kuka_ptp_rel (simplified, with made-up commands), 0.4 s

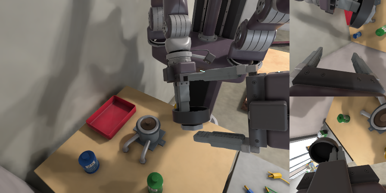R joints -37 3 28 110 -9 -2 86, 436 92 248, 53 40 -75, -45 -61 -65, 7. L joints 20 34 12 60 -118 -96 128, 549 158 397, 8 -91 -41, 47 40 -79, 94. Torso joints 609. Base. Camera 758 195 625, -57 -42 -71, -54 84 -5

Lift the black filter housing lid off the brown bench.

R: PTP_REL {A1 7.37, A2 0.57, A3 4.27, A4 1.88, A5 -13.15, A6 -25.32, A7 4.02}
R: GRIP(0.5)
L: PTP_REL {A1 -0.01, A2 0.07, A3 0.04, A4 -0.13, A5 0.00, A6 0.00, A7 0.04}
